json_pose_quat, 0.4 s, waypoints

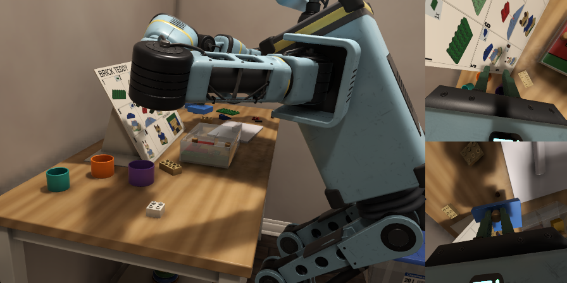R 543 -131 120, 1 -1 -100, -100 1 -1, 19. L 488 262 177, 46 -4 -89, -80 -43 -40, 29. Base. Camera -88 1013 395, 42 -85 -32, -89 -46 7
{"right": {"position": [0.543, -0.131, 0.120], "rotation": [0.002, -0.703, 0.711, -0.008], "gripper": 0.019}, "left": {"position": [0.488, 0.262, 0.177], "rotation": [0.112, -0.820, 0.520, -0.212], "gripper": 0.029}, "base": [0.000, 0.000, 0.000]}

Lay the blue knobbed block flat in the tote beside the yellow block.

{"right": {"position": [0.494, -0.092, 0.119], "rotation": [-0.001, -0.898, 0.440, -0.005], "gripper": 0.000}}
